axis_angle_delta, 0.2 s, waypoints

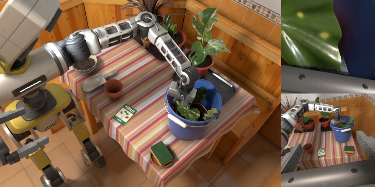R 342 -67 538, -5 96 -27, 100 6 6, 110. L 371 488 154, -11 -7 -99, -86 -50 13, 15. Camera 753 -64 1077, -46 40 -79, 65 76 1

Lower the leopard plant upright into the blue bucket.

right position: 0.1 0.1 0.0; rotation: -0.72 0.69 0.03 0.1
left position: -0.4 -0.1 -1.0; rotation: -0.48 0.87 0.00 4.3; gripper: 1.2
